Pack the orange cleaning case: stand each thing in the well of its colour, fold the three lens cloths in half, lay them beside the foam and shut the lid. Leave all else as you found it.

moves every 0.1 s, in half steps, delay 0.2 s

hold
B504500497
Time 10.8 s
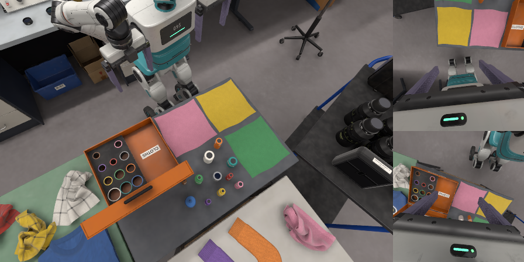C567 R450659366500600500572500570128e395627403 L519654424500600500428500430128e527622490

B513500492
B520500488
B517500490
hold
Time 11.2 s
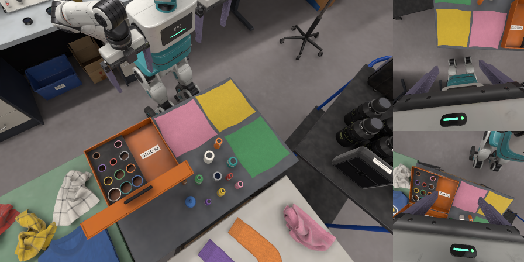C567 R450659363500600500573500568128e396627401 L521654419500600499427500432128e530622485

B501500500
B500500500
B502500498
B503500498
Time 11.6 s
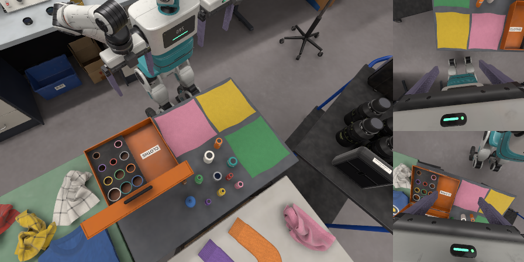C567 R451659362500600500574500568128e397627400 L522653418500600500426500433128e531622483

B504500497
B505500497
B507500496
B507500496
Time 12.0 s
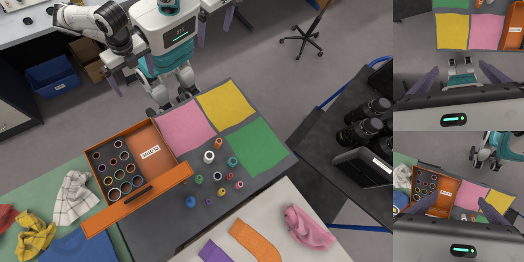C567 R451659360500600500574500567128e397627400 L523654416500600500426500433128e532622481

B508500495
B508500495
B509500495
B509500495
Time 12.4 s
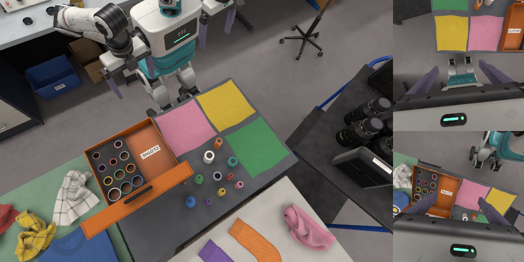C567 R451659358500600500575500566128e398627398 L524654413500600500425500434128e534622478

B510500494
B510500494
B510500493
B510500493
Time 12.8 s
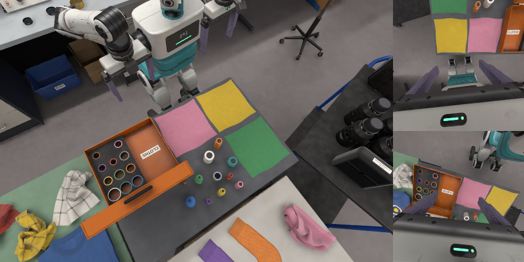C567 R452659355500600500576500565128e399627396 L525654408500600500424500435128e537622474

B511500494
B511499494
B510499493
B510500493
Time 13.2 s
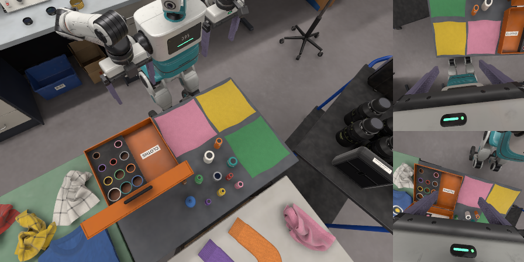C567 R452659352500600500578500563128e401627394 L527654404500600500422500437128e539622469

B510500494
B510500494
B510500494
B510500494
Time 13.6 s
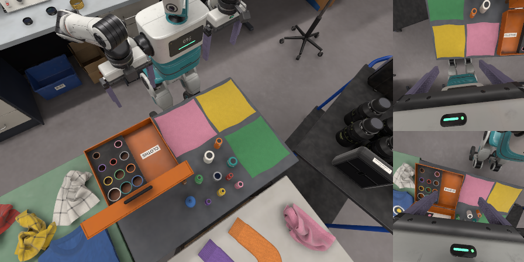C567 R453659349500600500579500562128e402627392 L528654399500600500421500438128e542622464

B509500495
B508500495
B507500496
B506500496
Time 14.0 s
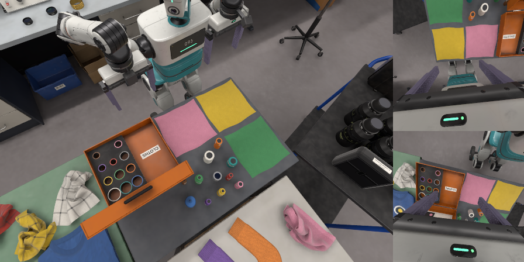C567 R453659345500600500580500560128e403627389 L529654394500600500420500440128e545622459

B506500496
B505500497
B505500498
B504500498
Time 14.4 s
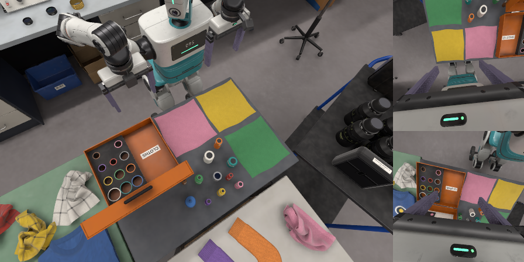C567 R453659344500600500581500559128e404627388 L530654392500600500419500441128e546622456

hold
B501500499
hold
hold
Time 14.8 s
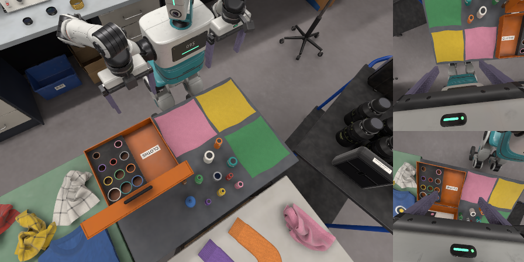C567 R453659343500600500581500559128e404627387 L530654390500600500419500441128e547622455

hold
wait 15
R500494500e500494500 L500494500e500494500
R500480500e500480500 L500480500e500480500
R500464500e502464500 L500464500e498466500
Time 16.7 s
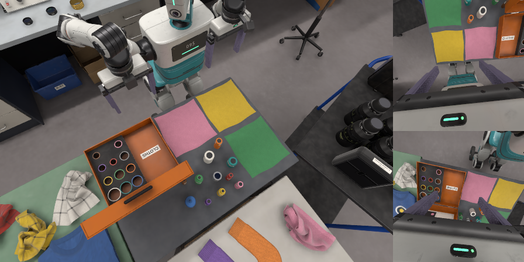C567 R453659343500600500581500559128e404627387 L530654390500600500419500441128e547622454

R500452500e504456501 L500452500e495460495
R500450500e504456501 L500450500e488456498
R500454500e502458500 L500456500e490456501
R500460500e500460500 L500458500e496458501
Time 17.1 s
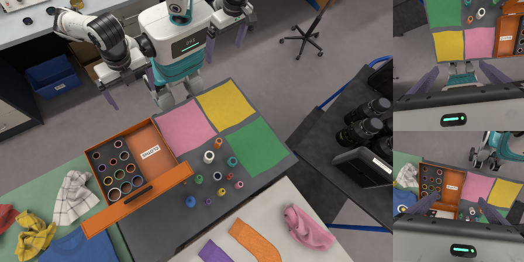C567 R453651343500600500581500559128e405620388 L530646390500600500419500441128e546616454

R500460500e500460500 L500458500e496458501
R500462500e498460500 L500460500e502460500
R500466500e496462499 L500466500e514464498
R500476500e492466499 L500476500e518464502
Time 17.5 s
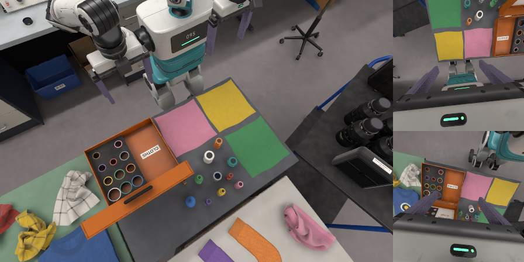C567 R453642343500600500581500559128e405611388 L530636390500600500419500441128e544607454

hold
R500498500
hold
hold
